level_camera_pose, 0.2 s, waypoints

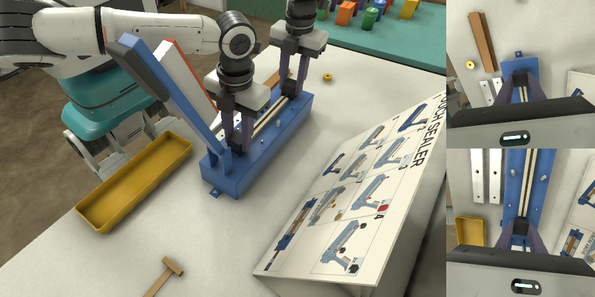R 3 484 447, 0 100 0, 79 0 -61, 37. L 157 485 644, 0 100 0, 79 0 -61, 37. Camera 1385, -5 75 66, 100 6 0
R501621362500600500579500439037 L539621411500600500579500439037

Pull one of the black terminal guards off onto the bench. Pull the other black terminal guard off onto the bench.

R501614362500600500579500439000 L539614411500600500580500439000
